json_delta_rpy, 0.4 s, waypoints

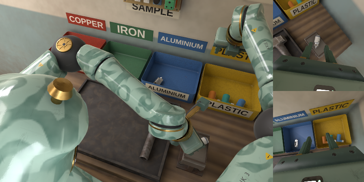R 735 -218 255, 51 7 -86, 15 -99 1, 49. L 420 -223 156, 43 -39 -81, -67 -74 0, 40. Base. Camera 86 -189 711, 58 29 -76, 45 -89 0

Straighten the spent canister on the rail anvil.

{"right": {"position": {"x": 0.1, "y": 0.0, "z": 0.0}}, "left": {"position": {"x": 23.0, "y": -12.4, "z": -55.6}, "rotation": {"roll": 0.1, "pitch": 0.1, "yaw": -0.5}, "grip": 0.30}, "base": {"forward": 0.0, "left": -0.1, "turn_left": 0.0}}
